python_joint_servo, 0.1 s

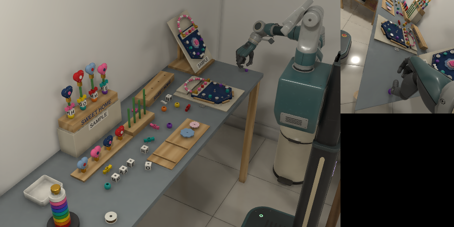R joints 47 86 -59 68 130 -74 -89, 427 -535 42, 1 0 -100, 51 86 0, 11, tips 18 28 106, 18 66 108, 7 43 74, -10 40 66, -22 39 59. Torso joints 623. Base. Camera -147 1460 1155, 38 -73 -57, -89 -46 0
arm.servo_j([0.823, 1.507, -1.027, 1.180, 2.270, -1.286, -1.547])
arm.gripper.move(0.011)
arm.move_thumb(0.018, 0.028, 0.106)
arm.move_index(0.018, 0.066, 0.108)
arm.move_middle(0.007, 0.043, 0.074)
arm.move_ring(-0.010, 0.040, 0.066)
arm.move_little(-0.022, 0.039, 0.059)
torso.move(0.623)
base.move(0.000, 0.000, 0.000)

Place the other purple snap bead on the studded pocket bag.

arm.servo_j([0.825, 1.468, -1.014, 1.036, 2.267, -1.336, -1.595])
arm.gripper.move(0.012)
arm.move_index(0.018, 0.065, 0.108)
arm.move_ring(-0.010, 0.040, 0.065)
arm.move_little(-0.021, 0.039, 0.059)
